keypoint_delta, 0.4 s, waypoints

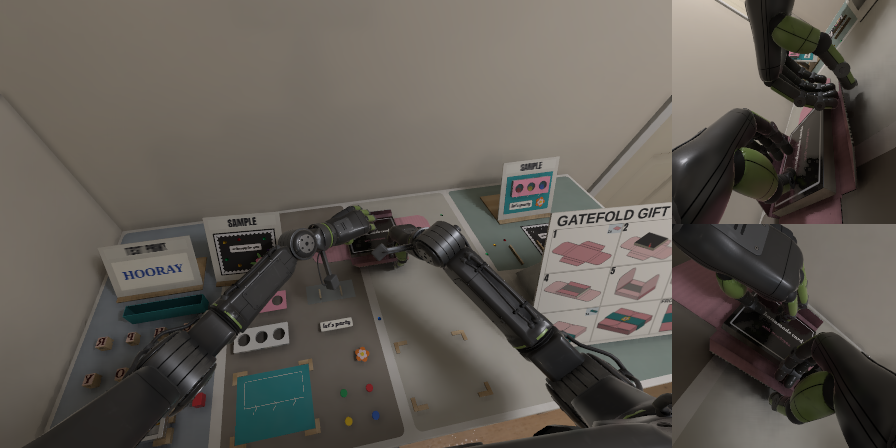R 149 601 407, 0 100 0, -18 -1 98, 13, tips 15 32 125, 21 62 125, 4 60 125, -13 59 122, -28 61 109. L 69 591 482, 29 79 54, -83 49 -28, 16, tips 13 -34 122, 21 -64 125, 4 -65 125, -12 -65 121, -27 -67 109. Base. Head -7 49. Camera 1424, 0 76 66, 100 0 0

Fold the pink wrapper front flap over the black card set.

R500501501500500505501500496t500498500i500494500m500493500r500492500l500492500 L499522497470519484526488505t517533503i500500500m500500500r500500500l500499500 B501499500
